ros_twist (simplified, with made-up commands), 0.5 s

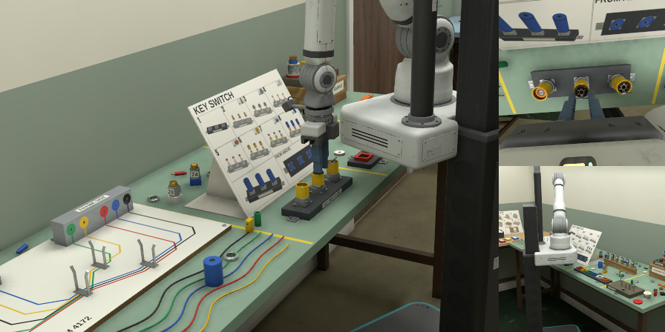R 98 309 92, 0 -1 -100, 43 -90 1, 23. Base. Camera -1121 1277 683, 79 -50 -35, -55 -83 -6

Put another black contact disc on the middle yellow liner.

twist: {linear: {x: 0.000, y: 0.000, z: -0.009}, angular: {x: 0.00, y: 0.00, z: 0.00}}
gripper: {position: 0.018}
cmd_vel: {linear: {x: 0.000, y: 0.000}, angular: {z: 0.000}}
